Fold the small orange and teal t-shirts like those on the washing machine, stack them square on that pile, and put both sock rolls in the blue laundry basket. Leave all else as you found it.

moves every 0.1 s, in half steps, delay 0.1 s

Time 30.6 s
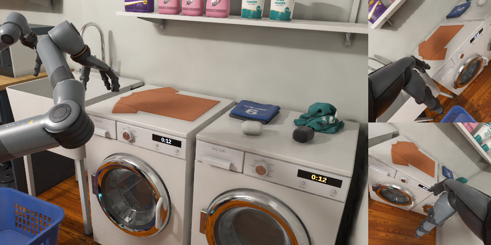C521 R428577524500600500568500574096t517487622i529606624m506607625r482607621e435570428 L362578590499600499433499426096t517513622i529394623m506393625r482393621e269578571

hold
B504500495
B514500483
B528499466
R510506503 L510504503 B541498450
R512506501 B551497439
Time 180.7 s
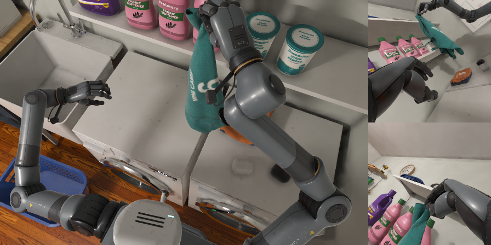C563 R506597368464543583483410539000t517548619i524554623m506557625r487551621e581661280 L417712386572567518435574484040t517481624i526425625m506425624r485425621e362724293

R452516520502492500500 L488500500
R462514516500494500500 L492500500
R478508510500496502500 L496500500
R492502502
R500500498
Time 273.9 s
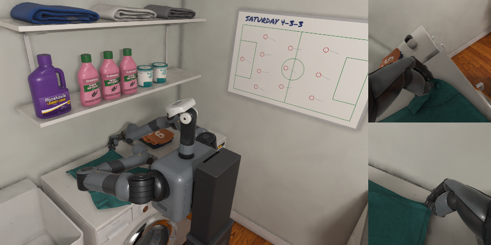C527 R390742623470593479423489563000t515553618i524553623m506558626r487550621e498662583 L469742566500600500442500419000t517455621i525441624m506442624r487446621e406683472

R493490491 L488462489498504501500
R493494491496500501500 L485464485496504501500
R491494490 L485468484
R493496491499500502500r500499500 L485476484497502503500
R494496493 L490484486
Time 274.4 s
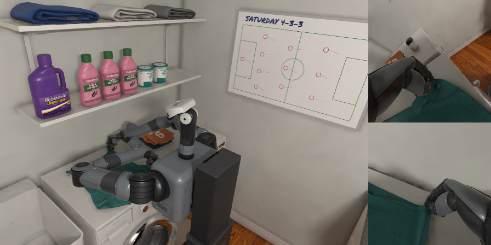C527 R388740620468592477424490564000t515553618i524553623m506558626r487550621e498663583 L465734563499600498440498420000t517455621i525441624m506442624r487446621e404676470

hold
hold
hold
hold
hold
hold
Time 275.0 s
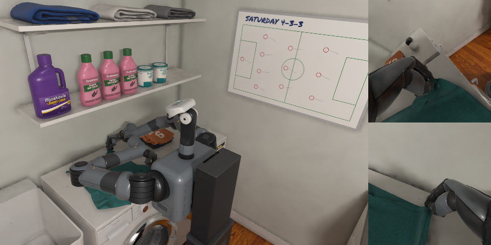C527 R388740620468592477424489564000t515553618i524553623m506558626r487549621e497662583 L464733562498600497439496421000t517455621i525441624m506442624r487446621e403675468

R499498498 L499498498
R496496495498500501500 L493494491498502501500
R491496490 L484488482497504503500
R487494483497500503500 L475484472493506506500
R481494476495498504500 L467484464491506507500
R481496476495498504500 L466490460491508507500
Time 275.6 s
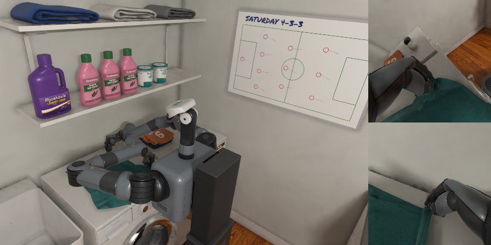C527 R386739617466591475424489564000t515553618i524553623m506558626r487549621e497662582 L460730557495600494437492423000t517455621i525441624m506442624r487446621e401672466

R481498478497500503500 L466496462490508507500
R481500478497500505500 L466502462490506509500
R484504480497500505500 L468508461490506509500
R484508480495500504500 L468516461490506509500
R482508480495500504500 L469520463490506509500e494486479
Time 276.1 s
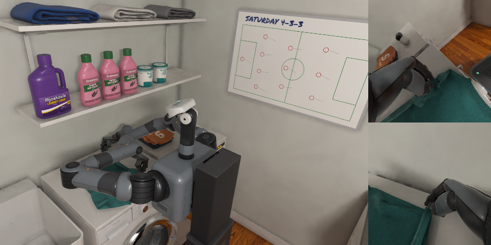C527 R380739610463588471424489564000t515553618i524553623m506558626r487549621e494664580 L450731545486598486433480429000t517455621i525441624m506442624r487446621e398668457

R482512480495500504500 L469524465490504509500
R482512480495498505500 L470526467490504509500
R484514480495498505500 L472530468490504509500
R484514482497500503500 L475534470491504507500
R485512484497500503500 L481532476493504506500
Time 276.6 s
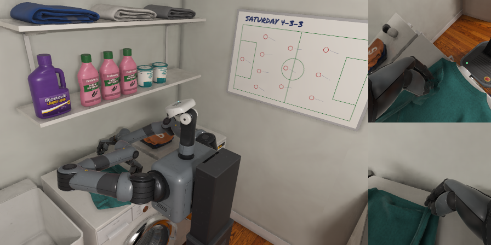C527 R376742606460586467423489563000t515553618i524553623m506558626r487549621e492669578 L442738537478595479432469433000t517456621i525441624m506442624r487446621e397667453

R490510486497500503500 L487524483495504505500
R496506495 L491512492
L498504499
R500500500
hold
hold
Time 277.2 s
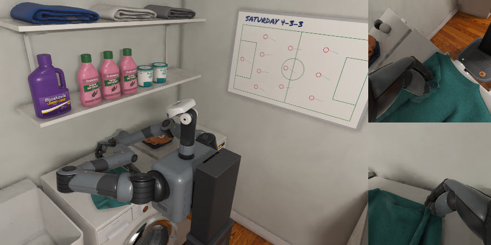C527 R374744603459584465424489564000t515553618i524553623m506558626r487549621e490672577 L439742534475594477432466436000t517456621i525441624m506442624r487446621e397668451

Rt506518490r500501500 Lt504477488i498519492
Rt505509496i499489495m500489494r500503500 Lt503482492i499516495m500506498
Rt503492503i500500499m500497497r499508500 L500500500t503484493i499515495m500505498
Rt501482505i501506501m500501498r499510500 L499502498t502491497i499510497m500503499r500498500
Rt501479506i501506501r499509500 Lt500502501i500503499m500501500r500496500
Rt503478506m500500498 Lt500509502i500499500m500499501r500495500
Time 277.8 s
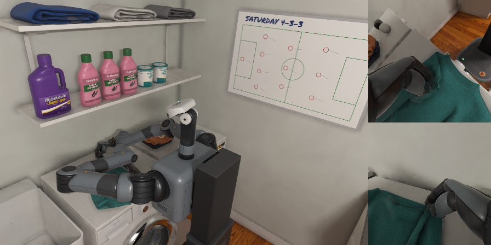C527 R374744603459584465424489564000t515546620i524556624m506559625r487557621e490672576 L439742533475594477432466436000t517457622i525441625m506442624r487445621e397668451

Rt502491502r500502500 Lt500510502r500496500
R500500500t501499500 Lt500509501m500499500
Rt500500499i500503500m500503501r500502500 Li500497500m500497500r500496500
Lm500497500
R499500498 Lm500497500
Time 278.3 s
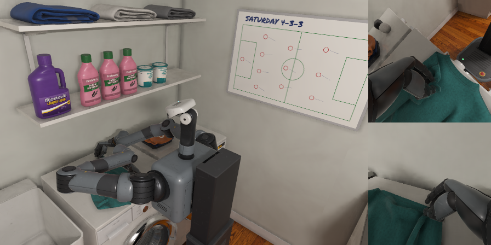C527 R374744603459584465424489564013t517532623i525562625m506561625r486562621e490673576 L439742533475594477432466436013t517468623i525439625m506439625r486438621e397668451

Rm500501500
Rt500497501i500503500m500503500r500503500 Lt500503500i500497500m500497500r500497500
Lm500497500
L499502498
Rt500499500
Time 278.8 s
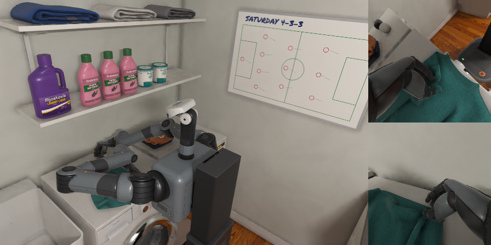C527 R374744603459584465424489564019t517529624i525565625m506564625r486565621e490672576 L439742533475594477432466436019t517471623i525436625m506436625r486435621e397668451

Rt500497500i500503500m500503500r500503500 Lt500503500i500497500m500497500r500497500
R499500498 Li500497500
R497498497m500503500 L498498499t500503500i500496500m500497500r500497500
R496494495501500498500t500496500i500504500m500504500r500504500e492488494 L495494495503496497500t500504500i500496500m500496500r500496500
R496486493503500497500i500502500m500503500r500503500e487472491 L491484492505494495500
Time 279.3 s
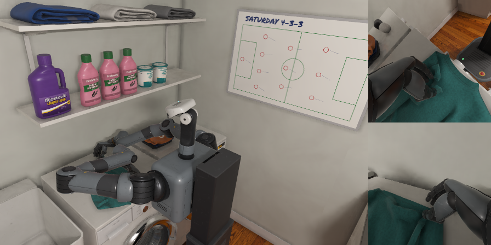C527 R373744603459585465424489564025t517526624i525568625m506568625r486568621e490672576 L439742533475594477432466435026t516474623i525432625m506432625r486432621e397669451

R494468485505500496500t500494500i500505500m500505500r500505500 L485466484507492494500t500505500i500495500m500495500r500495500
R493456483507500494500t500498500i500502500m500502500r500502500 L481454478508490491500t500503500i500497500m500497500r500497500
R494456487507502494500t500495500i500505500m500504500r500504500 L481454478508490491500t500505500i500496500m500496500r500496500
R497470488r500503500 L485466485505494495500
R499484496502500499500 L492482494
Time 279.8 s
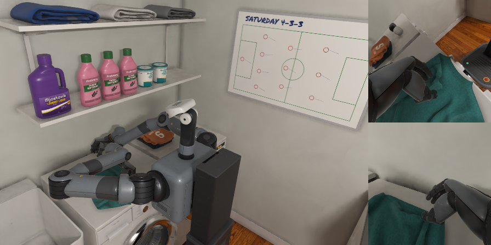C527 R371735599463588470424489564036t517520624i526574625m506573625r485573621e486660572 L435733529483597482435475428038t516480623i526426625m506426625r485426621e396665440

L498496501500500500500
hold
hold
hold
hold
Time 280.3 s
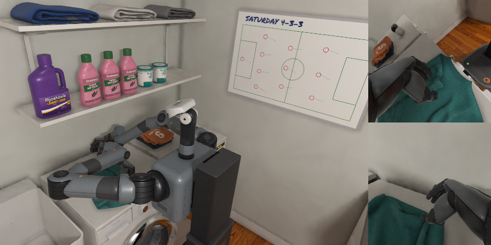C527 R372734599463588470423489563040t517518624i526575625m506575625r485575621e485657571 L434732528484597482435476428040t516482623i526425625m506425625r485425621e396664438

R502498499
R501498498
hold
R499500498
hold
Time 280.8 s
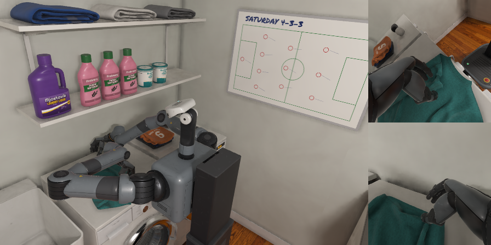C527 R372734599463588470423489563040t517518624i526575625m506575625r485575621e484656570 L434732528484597482435476428040t516482623i526425625m506425625r485425621e396664438

L500498500
R509494504502498499500 L489492497502494499500
R520486505504494499500 L473484493506488498500
R532474503507492496500 L457478487509480495500
R543468504509488495500 L444470485511474495500
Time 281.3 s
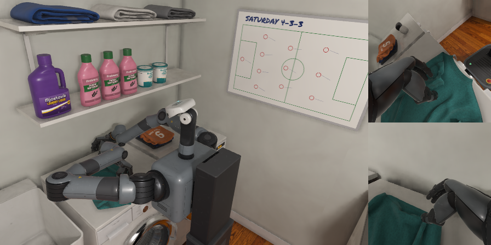C527 R375731600465589471421488560040t517518624i526575625m506575625r485575621e486650571 L429729527487598484442480421041t516482623i526425625m506425625r485425621e397662432

R549466503509486495500 L435468485511470495500
R550468500509486495500 L434470488511470495500i500499500r500499500e512476449
R549470496509486495500e530444504 L436472493513470496500
R546474493509486495500e533452505 L436474493513470496500
R546478487509486495500e532456503 L436478495511470495500
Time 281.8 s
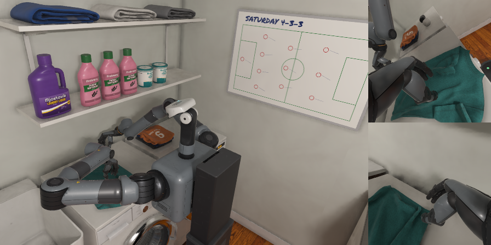C527 R388723600472593476414487549040t517518624i526575625m506575625r485575621e495636574 L411721525495600493466492406041t516482623i526424625m506425625r485424621e400657417

R543478483509486495500e529456498 L439482499511470495500m500499500
R542486480509488495500e523460493 L440488501513470494500
R539490476509486495500e520462490 L442490502513470494500
R537494469510482497500e526474503 L443496506512470497500
R536496467508476500500e544488523 L443500510510468499500
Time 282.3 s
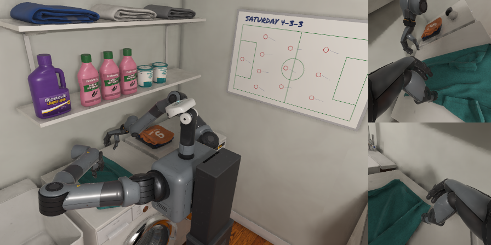C527 R398719596477595481408485537040t517518624i526575625m506575625r485575621e499627572 L397717525500600503491503400042t516482623i526424625m506424625r485424621e402656412

R537498460506472500500e551500533 L444502514508468498500
R537498460506472500500e553502533 L444502516506468498500
R537498456507472502500e553506533 L442502517506468500500
R538498450505472503500e556514536 L440504517508468500500
R537500446505472503500e568536549 L443506518508468498500
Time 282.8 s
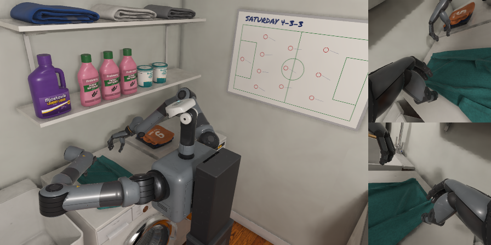C527 R408718585480596483402482512040t517518624i526575625m506575625r485575621e511624577 L381718530500600509521509403042t516482623i526424625m506424625r485424621e401659413

R535500446505472503500e574556556 L443506518508468498500
R535500448507472502500e562550543 L446508522506468500500
R535500448507472502500e545534527 L449506525506468500500
R530500446507472502500e535528519 L453506524508468500500
R526500445505472503500e527528515 L457508523508468500500
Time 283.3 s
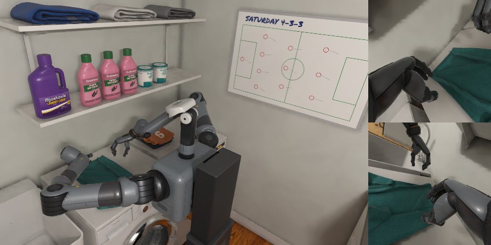C527 R418718570482597485404480482040t517518624i526575625m506575625r485575621e529635589 L365720537498599516552515416042t516482623i526424625m506424625r485424621e399665420

R520502446505472503500e515524510 L460510522506470500500
R516502448503476503500 L466508526502472501500
R511504445503478503500 L468508528501476502500
R506508440503480503500 L471510531499478502500
R495512433501480504500 L473514531497478503500
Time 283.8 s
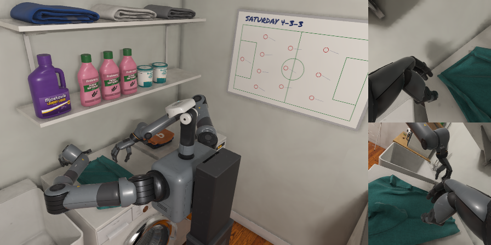C527 R422718557482597485410478462040t517518624i526575625m506575625r485575621e531639590 L356723543493598517570517431042t516482623i526424625m506424625r485424621e397671427

R489516426501482502500 L475516528497480503500
R483520420501482502500e441488484 L475518528497480503500
R476522415501480504500e428480473 L477518527497478503500
R471524415501480504500e435514485 L481520528497478503500
R469524415501482504500e448554500 L485520527499480502500
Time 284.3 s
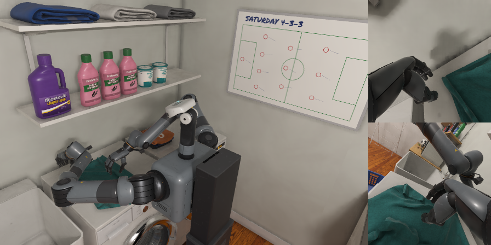C527 R417723536483597484420476446040t517518624i526575625m506575625r485575621e517637587 L349727550488599512582516446042t516482623i526424625m506424625r485424621e397676441

R469526413502484506500e448566498 L486520531499480502500
R462526411502484506500e435560483 L489522534497480503500
R461524413501484504500e435548475 L492520531497482503500
R465520429501486504500e447536476 L494516523499484502500
R479514454499490504500 L496510514499490502500
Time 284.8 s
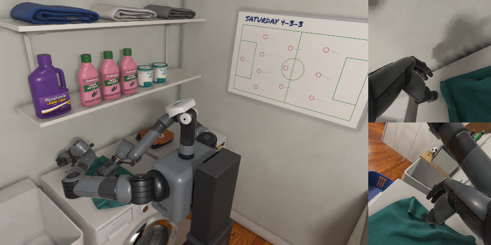C527 R408730512482597483430475433040t517518624i526575625m506575625r485575621e500650583 L345733559485599507591517461042t516482623i526424625m506424625r485424621e399680456

R492506479499496502500
L503500503
hold
hold
L499500498
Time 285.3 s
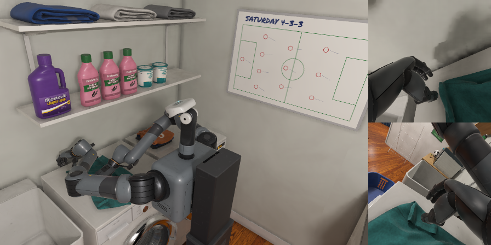C527 R406732508482597482432474431040t517518624i526575625m506575625r485575621e496653580 L345734560484598506591518464042t516482623i526424625m506424625r485424621e401681460

hold
R501500504
hold
hold
hold
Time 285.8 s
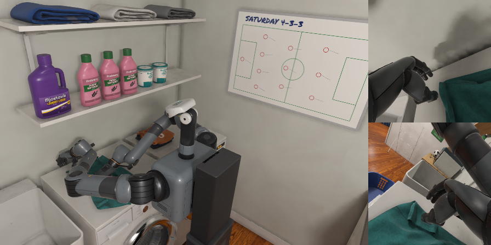C527 R406732508482597482432474431040t517518624i526575625m506575625r485575621e496653580 L345734560484598506591518464042t516482623i526424625m506424625r485424621e401681460

R494508493503502497500 L497504503501496498500
R489516484509502493500 L491510507500492494500
R486524479511502488500 L488518508502488491500
R483530478513504486500 L486524508502486491500
R485534477513506486500 L486530510503484489500
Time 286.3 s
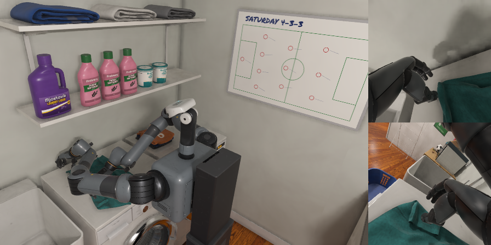C527 R404736505488598488430483431040t517518624i526575625m506575625r485575621e491653577 L343737561488599506595513470042t516482623i526424625m506424625r485424621e402682463

R488536481513506488500 L488530510503484489500
R490536488512504490500 L492534509500486492500
R493536491510502491500 L496536507500490494500
R496532495509500493500 L497532503501494496500
R499524496505500496500 L498524499499496496500
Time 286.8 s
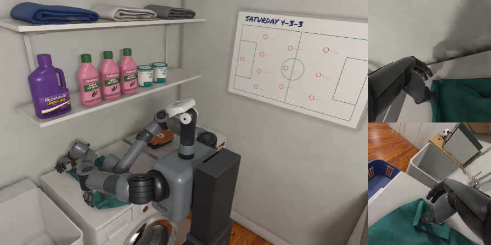C527 R401746501498600498426498433040t517518624i526575625m506575625r485575621e482655567 L341746563496600506598505482042t516482623i526424625m506424625r485424621e408685474

R499514498503500497500 L500512500
hold
Rt500501500 L498502501
hold
R500506500
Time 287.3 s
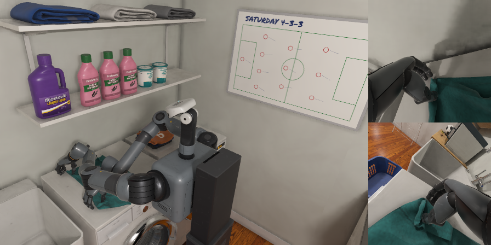C527 R401748501500600501426501433041t516518624i526575625m506575625r485575621e480655565 L341748563497600506598504483042t516482623i526424625m506424625r485424621e410687477

Rt501502500
Lt501501500
L498502499
L496502501
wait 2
Rt501503500
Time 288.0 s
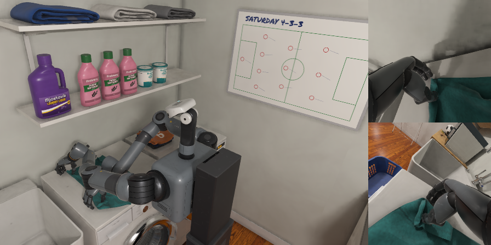C527 R401748501500600501426501433041t517518624i526575625m506575625r485575621e480655565 L340748563497600506598504483043t517483623i526424625m506424625r485424621e411687477

Lt499499500
Ri500499500m500499500r500496500 L499504498t500498500i500501500m500501500r500504500
Rt501509499i500496499m500497499r501494500 L500506500499498498500t500492499i500505499m500503499r501506500
Rt500505500i500495500m500496500r500496500 L498506501499498496500t500496500i500504500m500505500r500504500
Rt501510498i500495499m500497499r500496500 Lt501490499i500505499m500503499r500504500
Rt500501500i500500501m500499500r500501500 Lt502481496i499510498m500505499r500503500
Rt501505500i500498500m500498500r500498500 Lt502475493i499514497m500507498r500504500
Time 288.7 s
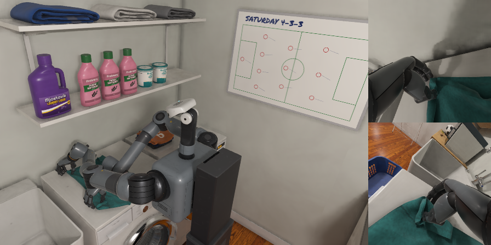C527 R401748501500600501426501433030t517524623i526570624m506571624r485569621e480655565 L341749563499600505599502484031t517476623i526430624m506428624r485430621e411687479

Rt501515497i499492499m500495499r500497500 Lt502477493i499513497m500508499r500504500
Rt503528491i499484495m500491497r500496500 Lt501489496m500506499r500505500
Rt504532488i499482495m500489497r500495500 Lt500497500m500505500r500505500
Rt502520492r500495500 Lt500501501i500503500r500505500
Rt501508498i499493499m500496500r500495500 Lt499505503i500501501m500500501r500504500
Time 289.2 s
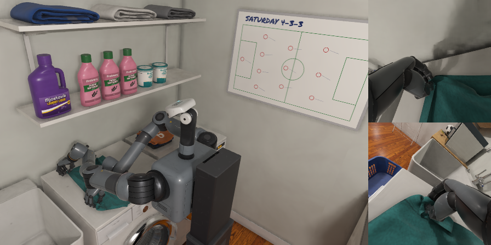C527 R401748501500600501426501433000t518544618i525560622m506562622r486565621e480656565 L340750563499600505599502484000t518456618i525440622m506438623r486437621e411687479

Rt501503500i500495499r500496500 Lt499506503m500500501r500504500
Rt500499501i500496500m500498501r500496500 Lt499506503i500500501r500503500
Rt500498501i500497499 L501500502t500505502i500499501m500500501
Rt499494502i500500501m500501500r500501500 Lt500506502i500497501m500499501r500498500
Rt499492504i500503501m500502501r500499500 Lt500507502m500500501r500496500
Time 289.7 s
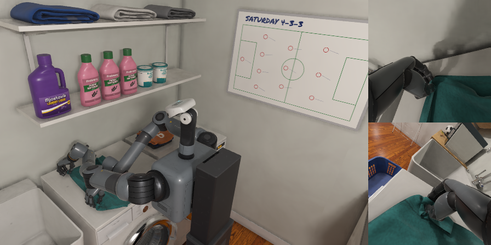C527 R401748501500600501426500433001t518542620i525559623m506560624r486559621e480656565 L340749563499600505599502484008t517463622i525440624m506438624r486441621e412687479

Rt500496502i500501500m500501500 Lt499507502i500498501
Rt500500501i500498499m500499500r500498500
Rr500498500 Lt499504501
Rt501505498i500495499m500497499 Lt500499500i500501500m500501500r500504500
Rt501512496i499492498m500496499 Lt501492498i500504499m500503499r501506500
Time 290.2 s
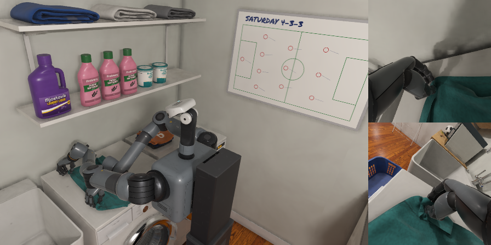C527 R401748501500600501426500433003t517540621i525560623m506561624r486558621e480656565 L341749564499600505599502484014t517468624i525438625m506438625r486438621e412687479

Rm500496499 Lt501486496i499508498m500504499
Lt502485495i499508497m500504498r500504500
Rt503519492i499488496m500494498r500499500 Lt502482493i499510496m500505498
Rr500498500 L498500499t502483493i499510496m500505498
Rt504525487i499483493m500491496 Lt504476488i499515493m500506497
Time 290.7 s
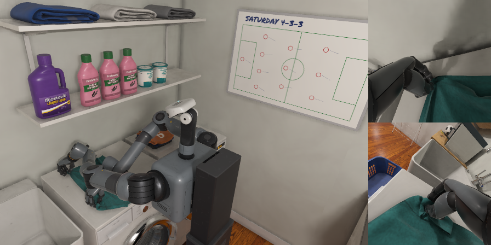C527 R401748501500600501426500433000t517543621i525559624m506559624r487556621e480656565 L341749564499600505599502484000t517456620i524443623m506445622r487444621e412687479

Rt504527485i499482492m500490496 Lt504475487i499517493m500506498r500501500
Ri498481492r500499500 L499500498t505476487i498518492m500505498r500502500
Rt504527485 Li498519492
Rm500490496r500499500 Lt505477487i498520492m500505498r500502500
Rt504528485
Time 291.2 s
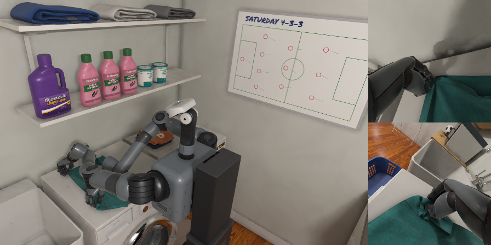C527 R401748501500600501426500433000t517543621i525558624m506558624r487554621e480656565 L340749563499600505599502484000t515452619i525442624m506447622r487447621e411687479

Rr500499500
Rm500490496 Lt506477487i498521491m500506498r500501500
R500502500i498480492r500499500
R500494500 L501492502502502499500
R502484501500498500500i498480491m500489495 L503482503502504501500t506476487m500507497r500501500
R503474503t505529484r500499500e504476501 L503476503502506501500
R505466505500496500500 L505474505504506501500i498522491
R509462508 L508476506506508500500i498522490r500501500e483486478
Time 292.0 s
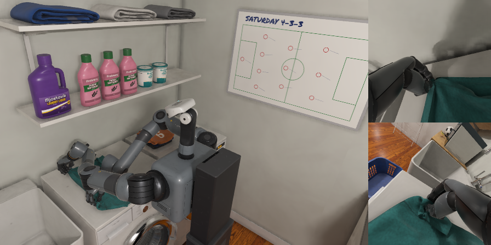C527 R401745502500600500427500432000t517544621i524558624m506558624r487553621e481653566 L341746564498600507598503481000t515452620i524442625m506447623r487448621e409686476

R510464512501496498500 L506480507506510500500t506476486
R510466514503494497500 L507482509506512500500i498522490m500508496
R513470517503494497500 L509486508506510500500
R515474515501496498500 L508490506506508500500
R513482511501496498500 L506494507506506500500i498523490
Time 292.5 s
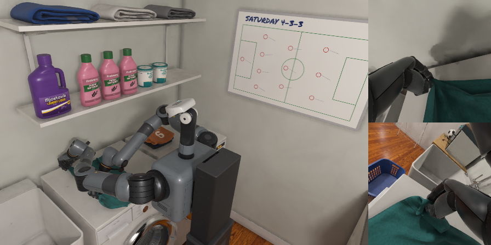C527 R404735505501600502430502429000t517544621i524558624m506558624r487553621e485647569 L343741566499599512596504473000t515451619i524442625m506447623r487449621e406683471

R506490507 L503498503r500501500
L501500502500502500500
hold
hold
hold
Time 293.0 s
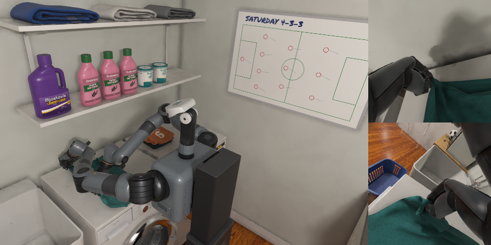C527 R406733507502600503431503428000t517544621i524558624m506558624r487553621e487646570 L343740567499599515595505470000t515451619i524442625m506447623r487450621e405684470

hold
L501498498
hold
L501500498
L502500499
hold
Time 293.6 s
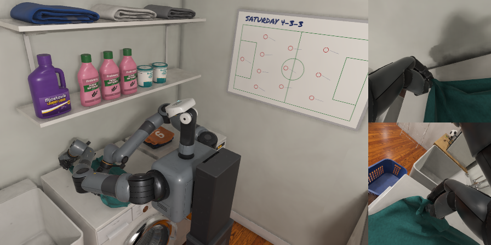C527 R406733507502600503431503428000t517544621i524558624m506558624r487553621e487646570 L344740567499599515595505470000t515451619i524442625m506447623r487450621e405684469

hold
R507496509503500497500 L504496507504506499500
R515492516505498495500 L510494512510514497500
R521492523508496491500 L515494516513520496500
R527496530512494490500e512486507 L518494520516524498500
R530502533513494488500e512484505 L519498522517524495500
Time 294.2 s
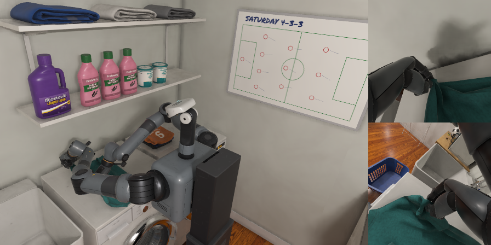C527 R408732510506600506432509427000t517544621i524558624m506558624r487553621e488645572 L346739569502598520592506462000t515451619i524442625m506447623r487450621e404684467

R533508534513496488500 L519504524519524493500
R533516534513496488500 L517508524519524493500
R531522535513494488500 L517512522517522493500
R530528533513494488500 L517514522516522491500
R527532530512494490500 L516516520516522491500t506476487
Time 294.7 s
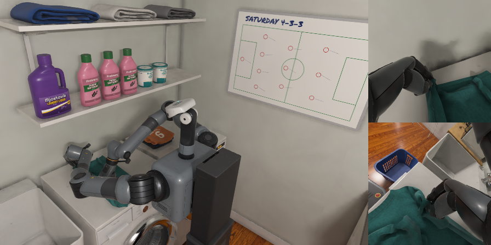C527 R417735520515597519438524426000t517544621i524558624m506557624r487553621e491643574 L351740576514593534582508443000t515451619i524443625m506447623r487450621e404687465

R521528523510496493500 L513514517513518494500
R515522515509496493500e494498493 L510512512509512495500
R509512508 L506506507505506496500t506476486i498523489
L500500500502502499500
R500500500 L500498500
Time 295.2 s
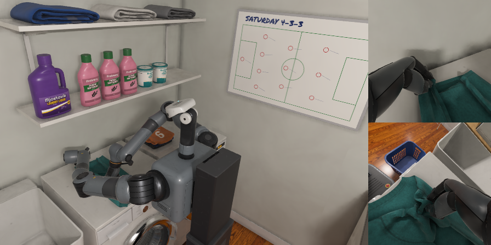C527 R423741525521594527443534426000t517544621i524558624m506557624r487553621e490644573 L355744581525588541573510433000t515451620i524442625m506447624r487450621e406688468

L499500498
hold
L501500502
hold
Rt504525487i499482492m500491496 Lt506477487i498522490
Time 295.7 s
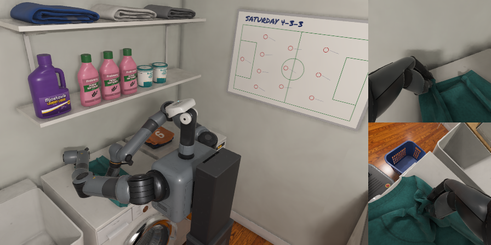C527 R422741525521594527443535426000t517544621i524558624m506557624r487553621e490644573 L354744580525588541573510433000t515450620i524443625m506447624r487450621e406688468

Rt503518492i499487495m500493497 Lt505487494i499516494m500505498r500498500
Rt502512495i499490496m500495498 Lt503503501i499507498m500499500r500495500
R500502500t502509497i499492497m500496499 Lt502512504i500501499m500497501r499493500
Rt501506498i499494498m500497499 Lt502513504
Rt501505499 Lt502514504
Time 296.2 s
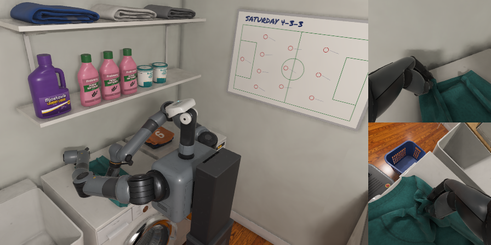C527 R422742525521594527443535426000t517542622i524558624m506557624r487553621e490644573 L355744581525588541573510433000t516460623i524443625m506445624r487444621e406688468

Rt501505499i500495499m500498499 Lt501511502i500498500m500496500r500496500
Rt501501500i500497499m500499499r500502500 L502500499t500504500i500497500
R502500499t500495501i500500499m500501500r500505500 Lt500500499
Rt500492501i500501500m500502500r499507500
Rt500492501i500502500
